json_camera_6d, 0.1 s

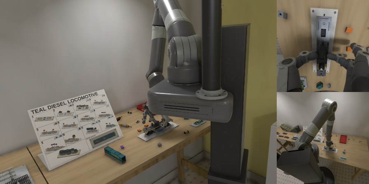R 114 186 1255, 9 95 30, -61 -18 77, 27, tips 0 -28 159, 30 95 176, 0 22 161, -30 98 176. Base. Camera 596, -9 -95 -29
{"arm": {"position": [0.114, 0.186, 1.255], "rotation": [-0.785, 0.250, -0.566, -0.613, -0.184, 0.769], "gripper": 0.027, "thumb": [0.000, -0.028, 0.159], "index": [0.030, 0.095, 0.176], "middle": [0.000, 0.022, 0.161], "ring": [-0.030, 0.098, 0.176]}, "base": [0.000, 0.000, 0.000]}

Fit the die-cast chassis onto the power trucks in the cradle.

{"arm": {"position": [0.114, 0.189, 1.255], "rotation": [-0.784, 0.253, -0.567, -0.614, -0.184, 0.768], "gripper": 0.012, "thumb": [0.000, -0.015, 0.153], "index": [0.030, 0.095, 0.176], "middle": [0.000, 0.003, 0.151], "ring": [-0.030, 0.097, 0.176]}, "base": [0.000, 0.000, 0.000]}
